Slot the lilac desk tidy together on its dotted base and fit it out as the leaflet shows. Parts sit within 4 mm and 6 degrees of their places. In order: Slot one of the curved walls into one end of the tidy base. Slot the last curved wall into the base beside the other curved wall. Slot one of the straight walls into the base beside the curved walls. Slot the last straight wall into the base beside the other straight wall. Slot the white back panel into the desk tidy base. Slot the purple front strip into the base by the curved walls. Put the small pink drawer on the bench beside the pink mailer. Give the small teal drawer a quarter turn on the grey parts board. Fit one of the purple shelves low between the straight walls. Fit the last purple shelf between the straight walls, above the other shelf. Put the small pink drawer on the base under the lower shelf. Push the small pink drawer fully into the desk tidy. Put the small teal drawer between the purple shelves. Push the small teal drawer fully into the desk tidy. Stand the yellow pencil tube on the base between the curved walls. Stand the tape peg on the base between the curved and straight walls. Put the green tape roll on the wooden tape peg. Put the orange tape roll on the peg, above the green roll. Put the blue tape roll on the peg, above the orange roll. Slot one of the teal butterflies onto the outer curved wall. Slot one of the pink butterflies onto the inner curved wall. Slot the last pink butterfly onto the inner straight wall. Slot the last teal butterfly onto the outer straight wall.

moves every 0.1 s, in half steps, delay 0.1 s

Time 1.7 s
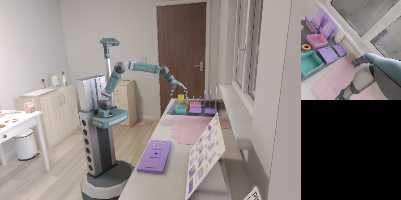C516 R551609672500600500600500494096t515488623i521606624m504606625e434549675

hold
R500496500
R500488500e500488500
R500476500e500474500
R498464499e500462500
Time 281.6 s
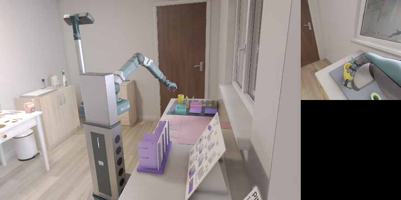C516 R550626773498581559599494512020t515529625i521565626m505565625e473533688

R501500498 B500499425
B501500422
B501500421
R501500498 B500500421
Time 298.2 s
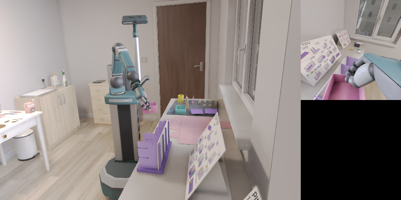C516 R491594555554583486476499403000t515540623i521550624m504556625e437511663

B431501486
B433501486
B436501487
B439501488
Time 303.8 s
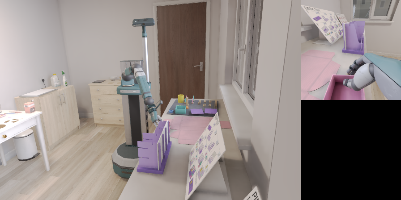C516 R514654608561577484465509407020t515530624i521563625m504566625e464557707

R500492500
R500470500
R500452500
R500448500
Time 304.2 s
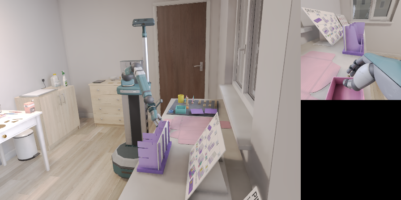C516 R514650608561577484465509407019t515529624i521564625m504564625e464555708

R500458500
R500478500
hold
hold
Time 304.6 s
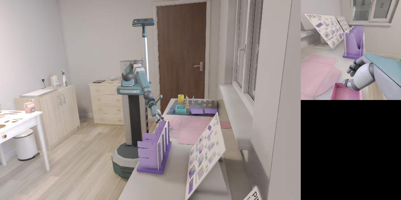C516 R514643608561577484465509407019t515529624i521564625m504564625e463549710

R512500511497490508500
R525498523492476519500
R539496535486466527500
R549496542482458532500
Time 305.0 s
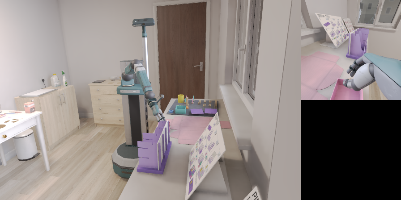C516 R516643611557581487473504404019t515529624i521564625m504564625e464548711

R552496547481454533500
R556494549480454535500
R555496551478452534500
R553496550478454534500
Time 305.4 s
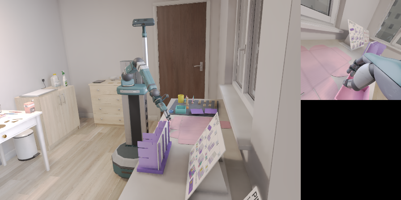C516 R528642622536593490512485402019t515529624i521564625m504564625e469545715

R555498551478454534500
R555498551477454533500
R555498551475454531500
R553498553475454531500
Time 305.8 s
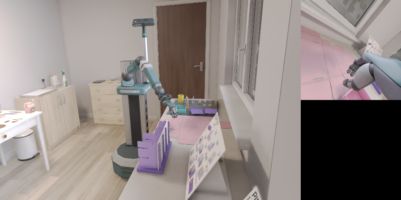C516 R539642632516597483550477417019t515529624i521564625m504564625e474542720

R553498553475454531500
R553498553475454531500
R551500553472454532500
R551500553471454531500
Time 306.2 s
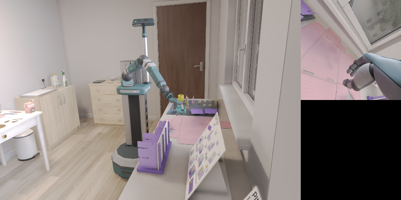C516 R549642643501594467581479444019t515529624i521564625m504564625e480540725

R551500553470454528500
R546500550471458526500
R537500541478466521500
R527500531484474516500
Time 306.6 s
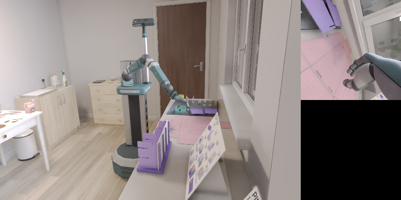C516 R559641652497584446597490478019t515529624i521564625m504564625e485540730

R514500518491486509500
R505500506
hold
hold
hold
